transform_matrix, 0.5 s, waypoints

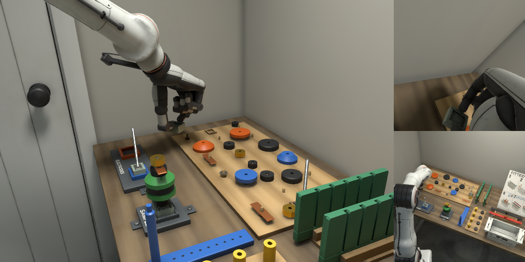R 686 -2 915, 4 2 -100, 98 21 4, 15, tips 24 41 155, 25 90 156, 9 64 89, -15 61 79, -31 59 72. Camera 155 -610 1228, 65 66 -38, 69 -72 -5
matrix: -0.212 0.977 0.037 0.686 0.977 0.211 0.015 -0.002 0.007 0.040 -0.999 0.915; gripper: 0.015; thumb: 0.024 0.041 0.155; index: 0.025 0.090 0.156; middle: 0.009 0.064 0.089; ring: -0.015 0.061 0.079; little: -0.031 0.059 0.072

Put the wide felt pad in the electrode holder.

matrix: 0.378 0.925 0.028 0.564 0.926 -0.378 0.002 0.022 0.013 0.025 -1.000 0.919; gripper: 0.000; thumb: 0.025 0.048 0.152; index: 0.026 0.084 0.154; ring: -0.015 0.060 0.079; little: -0.030 0.059 0.073
